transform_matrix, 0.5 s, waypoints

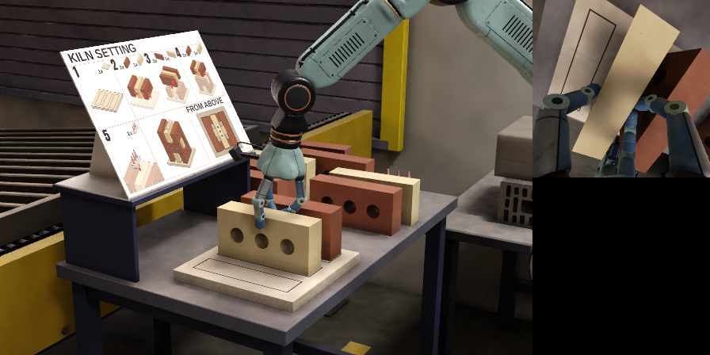R 456 344 114, 16 4 -99, 3 -100 -4, 43, tips 0 -42 148, 14 21 142, -6 22 141. Base. Camera -407 1524 633, 57 -77 -29, -80 -60 0
matrix: 0.987 0.034 0.156 0.456 0.028 -0.999 0.041 0.344 0.157 -0.036 -0.987 0.114; gripper: 0.043; thumb: 0.000 -0.042 0.148; index: 0.014 0.021 0.142; middle: -0.006 0.022 0.141
base: 0.000 0.000 0.000

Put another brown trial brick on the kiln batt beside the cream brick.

matrix: 0.987 0.030 0.157 0.456 0.025 -0.999 0.037 0.341 0.158 -0.032 -0.987 0.135; gripper: 0.086; thumb: 0.000 -0.052 0.147; index: 0.043 0.026 0.147; middle: -0.042 0.026 0.146
base: 0.000 0.001 0.001
